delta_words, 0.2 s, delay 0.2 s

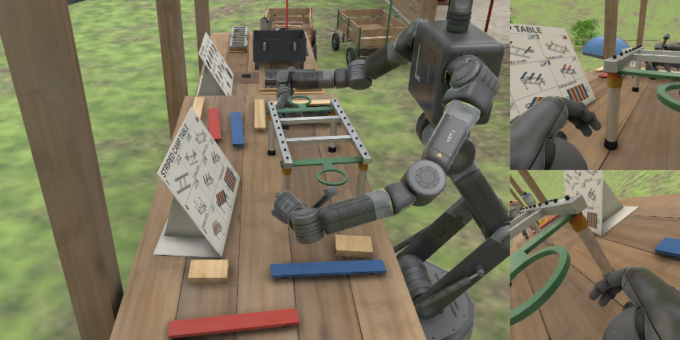R 142 838 1791, 56 48 -68, -80 9 -60, 58, tips 15 11 124, 24 84 126, 6 84 125, -10 40 66, -21 39 59. L 109 822 1184, 28 69 66, 69 33 -64, 60, tips 15 -9 124, 24 -84 126, 6 -84 125, -10 -40 66, -22 -39 60. Base. Camera 1717, -1 51 86, 100 1 0

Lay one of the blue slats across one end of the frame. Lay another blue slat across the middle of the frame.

R left 106 down 9 away 35 tipaway 23 cw 12 tipleft 11 open 1t500499500i500499500m500499500r500500501l500500501 L right 25 down 16 near 67 tipnear 22 cw 17 tipleft 19 close 2t500499499i500501500m500501500r500500500l500500500 B500500500
